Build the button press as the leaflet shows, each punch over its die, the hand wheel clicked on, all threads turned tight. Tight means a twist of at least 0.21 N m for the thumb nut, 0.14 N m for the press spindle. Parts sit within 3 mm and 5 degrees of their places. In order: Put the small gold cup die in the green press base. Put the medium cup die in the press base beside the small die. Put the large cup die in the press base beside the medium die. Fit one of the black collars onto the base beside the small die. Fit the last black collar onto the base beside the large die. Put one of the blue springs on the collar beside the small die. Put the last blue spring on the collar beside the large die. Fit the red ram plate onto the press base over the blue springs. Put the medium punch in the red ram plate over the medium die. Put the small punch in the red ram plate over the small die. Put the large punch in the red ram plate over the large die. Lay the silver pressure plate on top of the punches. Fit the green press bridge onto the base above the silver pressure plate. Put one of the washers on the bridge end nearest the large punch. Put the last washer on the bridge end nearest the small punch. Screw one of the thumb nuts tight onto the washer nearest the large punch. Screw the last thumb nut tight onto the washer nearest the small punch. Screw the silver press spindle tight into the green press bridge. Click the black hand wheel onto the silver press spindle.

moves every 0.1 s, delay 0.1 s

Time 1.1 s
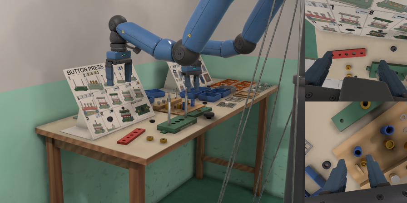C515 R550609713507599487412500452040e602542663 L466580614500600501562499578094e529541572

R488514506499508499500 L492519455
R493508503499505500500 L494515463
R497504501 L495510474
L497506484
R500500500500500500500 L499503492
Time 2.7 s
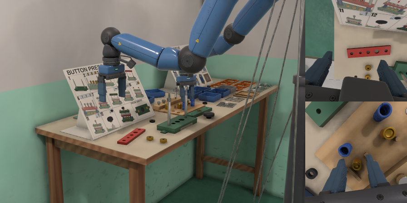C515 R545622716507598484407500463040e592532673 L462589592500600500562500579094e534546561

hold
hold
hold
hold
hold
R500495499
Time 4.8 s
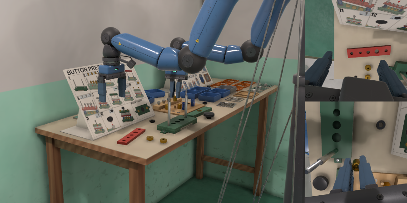C515 R524603654493599485408500539017e604548641 L462589592500600500562500579094e534546561

R491510448499519500500
R495520454500518501500
R498525464500515501500
R500525475499511500500
R501520483499507500500
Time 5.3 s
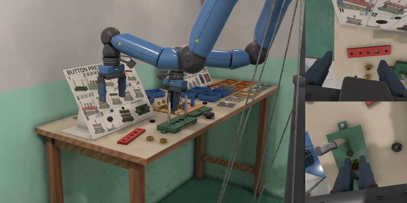C515 R521612629489599488425500566017e607549633 L462589592500600500562500579094e534546561

R501513490500504501500
R501507496500502501500
R500503499500501500500
R500500500
hold
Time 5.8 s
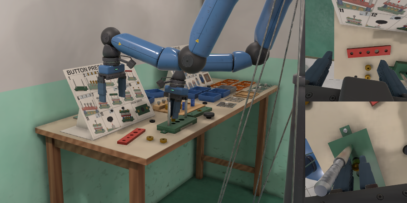C515 R521617625488598488429500571017e608550632 L462589592500600500562500579094e534546561

hold
R500501500
R500503500
R500505499
R501505499
R501505500
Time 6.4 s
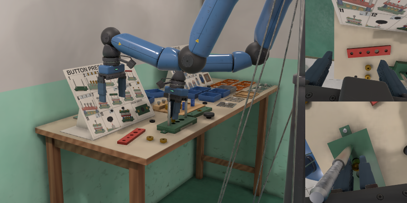C515 R521619625488599488429500571017e608550632 L462589592500600500562500579094e534546561

R500505500
R500505500
R500504500
R500502500
hold
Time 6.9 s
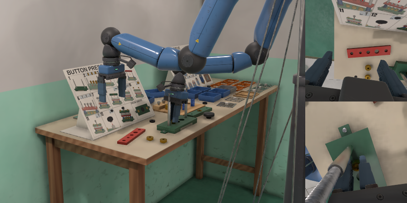C515 R521622625488599488429500571017e607549632 L462589592500600500562500579094e534546561

hold
R501500500500500500510
hold
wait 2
R500497500
R500490500
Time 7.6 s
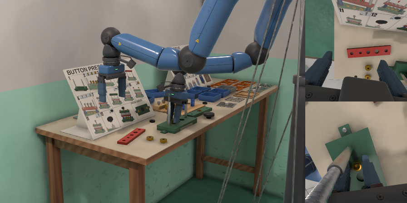C515 R521622625488599488429500571027e607549632 L462589592500600500562500579094e534546561

R499485503500498500500
R497484510500493499500
R493485521501487499517
R490490535502478498500
R492494547503471498500
